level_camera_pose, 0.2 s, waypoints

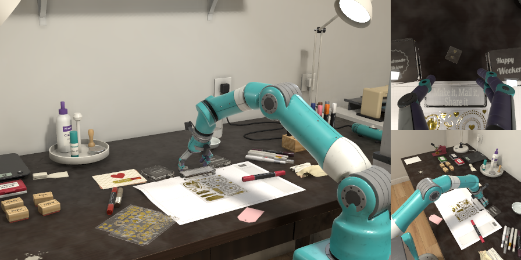R -1 555 1450, -22 89 40, 82 -5 56, 72, tips 0 -43 122, 10 43 123, -10 43 123. Camera 581, 0 29 96, 100 -1 0
R500639613478589540582495556072t500500500i500500500m500500500

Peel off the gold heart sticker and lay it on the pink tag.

R502636609480591536585498552071
